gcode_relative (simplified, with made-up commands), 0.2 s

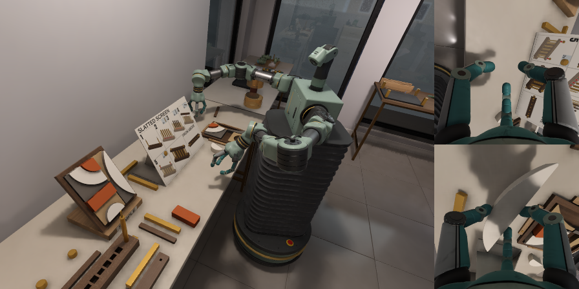R 626 -259 82, 0 0 -100, -89 45 0, 50, tips 0 -37 147, 27 17 146, -25 17 146. L 460 297 114, 57 11 -82, 73 39 56, 47, tips 0 31 146, 27 -16 146, -27 -16 146. Base. Camera 494 1145 827, -2 -82 -57, -99 -5 11

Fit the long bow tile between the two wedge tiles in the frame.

T1 G91 G1 X-21.3 Y2.5 Z3.9 A0.0 B0.1 C9.5 S35.3
T2 G91 G1 X0.0 Y0.0 Z0.0 A0.0 B0.0 C0.0 S46.9
